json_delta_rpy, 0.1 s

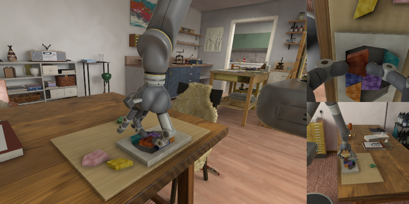R 402 243 819, 5 1 -100, 99 12 5, 28, tips 0 -28 158, 30 109 170, 0 24 160, -30 109 170. Camera 42 543 1070, 73 -63 -27, -64 -77 4

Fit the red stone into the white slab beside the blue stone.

{"arm": {"position": {"x": -0.1, "y": -0.2, "z": -0.6}, "grip": 0.09}}
